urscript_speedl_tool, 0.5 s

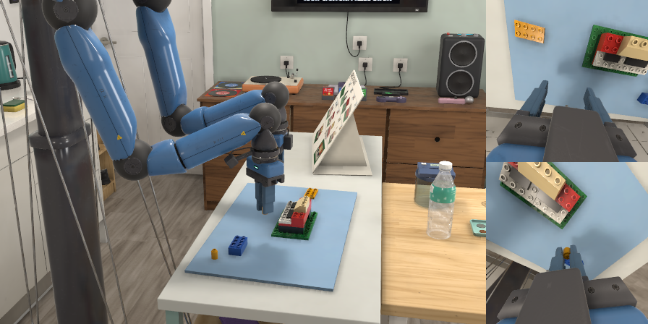R 45 600 1361, 0 100 0, 54 0 -84, 15. L 82 597 1578, 0 100 -2, -26 -1 -97, 72. Base. Camera 700, -1 33 94, 100 2 0

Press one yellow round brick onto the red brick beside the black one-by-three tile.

speedl(in_tool([0.138, 0.050, 0.001, 0.00, 0.01, -1.13]), a=5) # right
rq_move(236) # right
speedl(in_tool([-0.040, -0.046, 0.033, 0.00, 0.00, 0.00]), a=5) # left
rq_move(61) # left
set_base([0.000, 0.000, 0.000])
